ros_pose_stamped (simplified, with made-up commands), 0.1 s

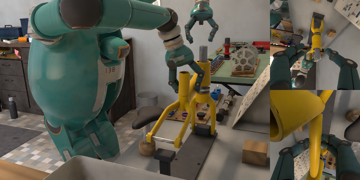R 472 -70 243, 27 19 -94, -96 -5 -28, 26, tips 0 -21 144, 12 23 146, -12 21 146. L 428 198 368, 13 -57 -81, 97 23 0, 58, tips 0 38 145, 12 -37 147, -12 -37 147. Base. Camera 743 -920 522, -47 83 -30, 88 47 -6
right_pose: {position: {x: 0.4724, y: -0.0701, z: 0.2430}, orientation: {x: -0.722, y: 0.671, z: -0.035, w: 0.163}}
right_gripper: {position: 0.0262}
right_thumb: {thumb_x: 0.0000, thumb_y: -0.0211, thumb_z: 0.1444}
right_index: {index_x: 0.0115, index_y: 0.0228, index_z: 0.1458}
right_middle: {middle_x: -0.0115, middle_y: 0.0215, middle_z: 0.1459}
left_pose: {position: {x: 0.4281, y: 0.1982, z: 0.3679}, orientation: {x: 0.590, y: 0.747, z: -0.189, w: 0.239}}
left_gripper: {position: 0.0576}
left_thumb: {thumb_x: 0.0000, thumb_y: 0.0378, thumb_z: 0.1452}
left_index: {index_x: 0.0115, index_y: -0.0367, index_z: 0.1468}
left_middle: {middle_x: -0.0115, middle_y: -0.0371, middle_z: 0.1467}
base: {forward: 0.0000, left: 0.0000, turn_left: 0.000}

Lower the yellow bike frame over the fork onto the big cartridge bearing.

right_pose: {position: {x: 0.4721, y: -0.0692, z: 0.2410}, orientation: {x: -0.719, y: 0.674, z: -0.037, w: 0.167}}
right_gripper: {position: 0.0115}
right_thumb: {thumb_x: 0.0000, thumb_y: 0.0073, thumb_z: 0.1319}
right_index: {index_x: 0.0115, index_y: -0.0060, index_z: 0.1325}
right_middle: {middle_x: -0.0115, middle_y: -0.0068, middle_z: 0.1323}
left_pose: {position: {x: 0.4315, y: 0.1892, z: 0.3726}, orientation: {x: 0.595, y: 0.754, z: -0.175, w: 0.218}}
left_gripper: {position: 0.0517}
left_thumb: {thumb_x: 0.0000, thumb_y: 0.0328, thumb_z: 0.1452}
left_index: {index_x: 0.0115, index_y: -0.0316, index_z: 0.1468}
left_middle: {middle_x: -0.0115, middle_y: -0.0321, middle_z: 0.1467}
base: {forward: -0.0001, left: 0.0002, turn_left: 0.000}
